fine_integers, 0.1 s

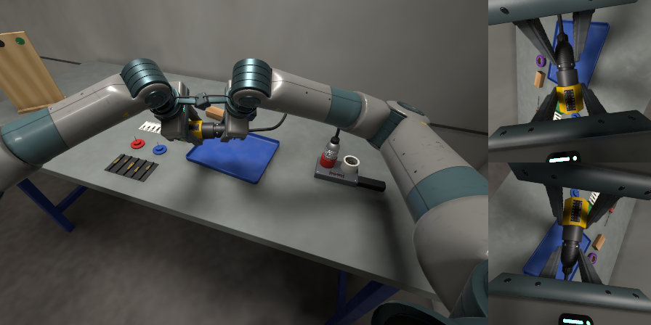R 663 -166 975, 58 7 -81, 79 -28 54, 40. L 692 -91 971, 45 -34 -83, -80 26 -54, 54. Camera 133 -30 1385, 67 -25 -70, -34 -94 0
66342,-16559,97460,21555,16610,7534,4010,69179,-9119,97055,-16018,23429,-8325,5449

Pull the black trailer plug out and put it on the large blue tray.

66305,-17886,97507,21301,16822,6909,3027,69712,-8126,97145,-16248,23143,-8188,4444
